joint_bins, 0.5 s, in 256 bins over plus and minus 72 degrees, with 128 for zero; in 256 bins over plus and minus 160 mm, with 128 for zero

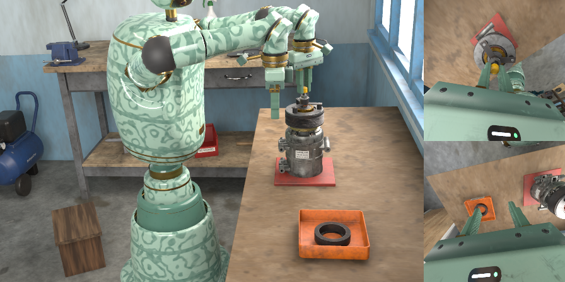R joints 140 58 -120 99 149 -115 66, 473 -345 319, -2 -1 -100, -15 99 -1, 60. L joints 111 -8 -86 56 140 -121 61, 521 -80 291, 0 0 -100, -72 -70 0, 17. Torso joints 293. Base. Camera 680 -1615 797, -27 88 -40, 96 26 -7

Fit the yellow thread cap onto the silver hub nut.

128 128 128 128 128 128 128 139 127 128 128 129 126 129 128 19 128 128 128 128
